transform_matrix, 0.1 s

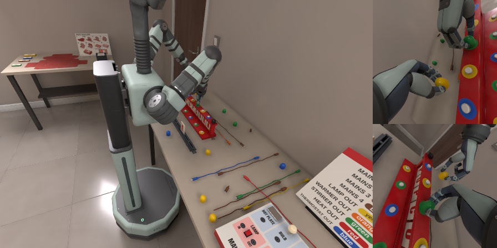R 439 146 134, 4 0 -100, 50 86 2, 17, tips 12 24 104, 21 53 106, 6 53 105, -8 37 47. L 487 265 155, 0 0 -100, -76 65 0, 17, tips 12 -22 105, 20 -52 106, 4 -52 105, -8 -36 47. Base. Camera -93 -755 714, 36 72 -60, 91 -40 7
right matrix: -0.862 0.505 0.040 0.439 0.505 0.863 0.005 0.146 -0.032 0.024 -0.999 0.134; gripper: 0.017; thumb: 0.012 0.024 0.104; index: 0.021 0.053 0.106; middle: 0.006 0.053 0.105; ring: -0.008 0.037 0.047
left matrix: -0.647 -0.763 -0.001 0.487 -0.763 0.647 0.001 0.265 0.000 0.001 -1.000 0.155; gripper: 0.017; thumb: 0.012 -0.022 0.105; index: 0.020 -0.052 0.106; middle: 0.004 -0.052 0.105; ring: -0.008 -0.036 0.047
base: 0.000 0.000 0.000

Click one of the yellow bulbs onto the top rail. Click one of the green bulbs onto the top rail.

right matrix: -0.863 0.504 0.038 0.437 0.504 0.863 0.002 0.146 -0.032 0.021 -0.999 0.124; gripper: 0.001; thumb: 0.017 0.055 0.089; index: 0.017 0.034 0.098; middle: 0.004 0.037 0.097; ring: -0.008 0.037 0.046
left matrix: -0.647 -0.763 -0.001 0.487 -0.763 0.647 0.001 0.266 0.000 0.002 -1.000 0.156; gripper: 0.003; thumb: 0.014 -0.041 0.099; index: 0.018 -0.040 0.102; middle: 0.004 -0.043 0.102
